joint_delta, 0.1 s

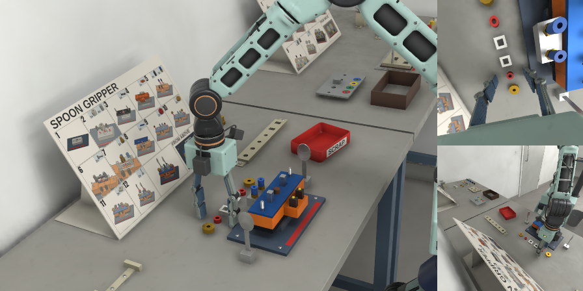R joints 0 40 14 95 -13 46 -60, 549 98 23, 0 0 -100, -98 18 0, 68. Torso joints 293. Base. Camera 122 1139 814, 32 -82 -48, -94 -32 -8

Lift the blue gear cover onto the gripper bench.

R502491502500502509499500 B500500500
